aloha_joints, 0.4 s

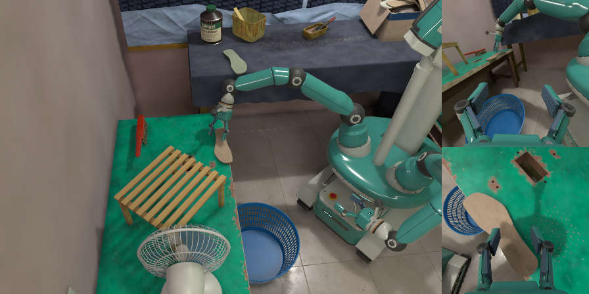R joints 38 39 54 15 59 112, 591 -544 565, 50 19 -84, 35 -94 0, 59. L joints 15 40 113 64 76 12, 440 59 573, -5 -100 -7, -96 7 -27, 96. Torso joints 109. Camera 1303 364 1752, -42 -52 -74, -77 64 -1
[0.253, 0.697, 1.970, 1.109, 1.333, 0.206, 1.00, 0.661, 0.676, 0.948, 0.262, 1.033, 1.950, 0.61, 0.109]

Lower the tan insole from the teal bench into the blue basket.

[0.253, 0.697, 1.970, 1.109, 1.333, 0.206, 1.00, 0.636, 0.687, 0.937, 0.200, 1.059, 1.980, 0.83, 0.109]
